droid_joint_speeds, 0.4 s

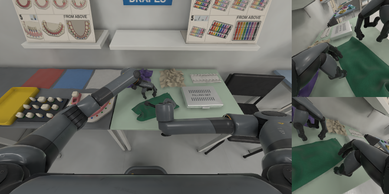R joints 43 52 -83 127 11 -96 127, 469 -110 854, 13 8 -99, 81 -59 6, 44, tips 16 17 123, 26 77 124, 6 77 125, -13 40 66. L joints 46 23 -45 74 79 -63 -28, 589 -25 838, -21 -13 -97, -35 94 -5, 45, tips 16 -16 123, 26 -77 125, 6 -78 125, -13 -40 67. Torso joints 674. Base. Head 0 52. Camera 126 0 1422, 61 0 -79, 0 -100 0

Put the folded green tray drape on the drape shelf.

[-0.07, -0.35, 0.06, -0.24, 0.01, -0.39, 0.51, 0.54, 0.000, 0.000, 0.000, 0.000, 0.000, 0.000, 0.000, 0.000, 0.000, 0.000, 0.000, 0.000, -0.03, -0.05, -0.04, -0.04, -0.04, 0.06, -0.01, 0.53, 0.000, 0.000, 0.000, 0.000, 0.000, 0.000, 0.000, 0.000, 0.000, 0.000, 0.000, 0.000, -0.001, 0.000, 0.000, 0.000, 0.00, 0.00]
